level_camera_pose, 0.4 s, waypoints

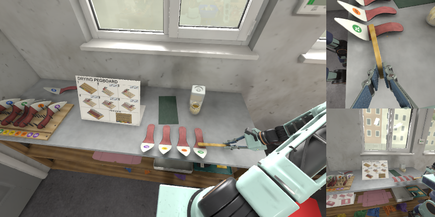R 376 729 351, -56 81 19, 7 -18 98, 13. Base. Head 6 49. Camera 763, 0 75 66, 100 0 0
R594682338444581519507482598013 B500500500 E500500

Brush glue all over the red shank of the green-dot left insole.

R605682337445581519507482598009 E499500
